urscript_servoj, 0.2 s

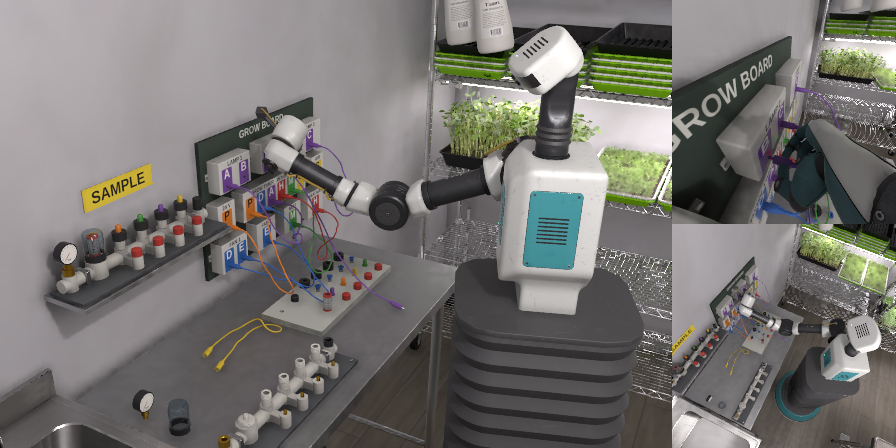R joints 60 9 56 -40 -92 106, 645 -449 322, 52 -20 -83, -36 -93 0, 1, tips 17 35 106, 18 57 109, 7 45 62, -10 44 56, -22 42 50. Torso joints 430. Base. Camera 177 1337 975, 15 -90 -40, -99 -17 0
servoj([1.0427, 0.1551, 0.9760, -0.6935, -1.6138, 1.8442])
rq_move(253)
set_thumb([0.017, 0.035, 0.106])
set_index([0.018, 0.057, 0.109])
set_middle([0.007, 0.045, 0.062])
set_ring([-0.010, 0.044, 0.056])
set_little([-0.022, 0.042, 0.050])
set_torso([0.430])
set_base([0.000, 0.000, 0.0000])

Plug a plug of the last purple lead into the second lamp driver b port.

servoj([1.0537, 0.1519, 0.9655, -0.6959, -1.6117, 1.8444])
rq_move(255)
set_thumb([0.021, 0.053, 0.095])
set_index([0.022, 0.039, 0.096])
set_middle([0.007, 0.045, 0.063])
set_little([-0.021, 0.041, 0.051])
set_base([0.000, 0.000, 0.0003])
